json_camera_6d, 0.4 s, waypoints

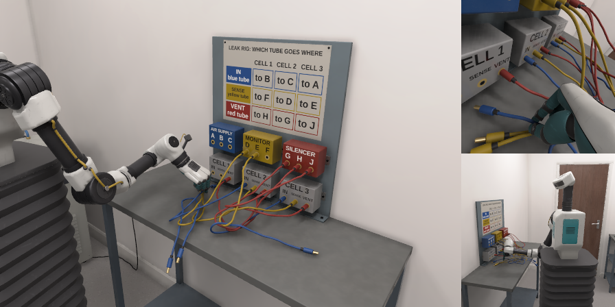R -101 139 1303, 11 81 57, 91 16 -39, 0, tips 15 39 125, 16 54 126, 7 44 64, -10 41 57, -21 41 52. Base. Camera 636, 1 -93 -36
{"arm": {"position": [-0.101, 0.139, 1.303], "rotation": [0.409, -0.563, 0.718, 0.906, 0.156, -0.394], "gripper": 0.000, "thumb": [0.015, 0.039, 0.125], "index": [0.016, 0.054, 0.126], "middle": [0.007, 0.044, 0.064], "ring": [-0.010, 0.041, 0.057], "little": [-0.021, 0.041, 0.052]}, "base": [0.000, 0.000, 0.000]}

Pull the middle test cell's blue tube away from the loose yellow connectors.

{"arm": {"position": [-0.125, 0.113, 1.285], "rotation": [0.206, -0.591, 0.780, 0.977, 0.081, -0.197], "gripper": 0.000, "thumb": [0.018, 0.064, 0.115], "index": [0.021, 0.029, 0.116], "middle": [0.007, 0.045, 0.063], "ring": [-0.010, 0.042, 0.056], "little": [-0.021, 0.041, 0.051]}, "base": [0.000, 0.000, 0.000]}
